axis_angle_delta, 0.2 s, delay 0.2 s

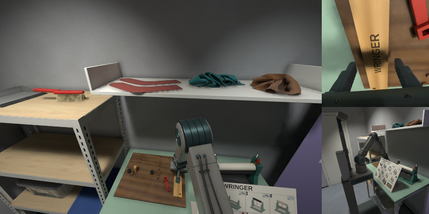R 576 103 59, 36 -1 -93, 2 100 0, 67. Base. Camera 15 161 808, 90 10 -42, 11 -99 0

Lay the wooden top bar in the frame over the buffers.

position: 0.6 0.0 -3.2; rotation: 0.10 -1.00 0.00 0.5
base: 0.0 0.0 0.0
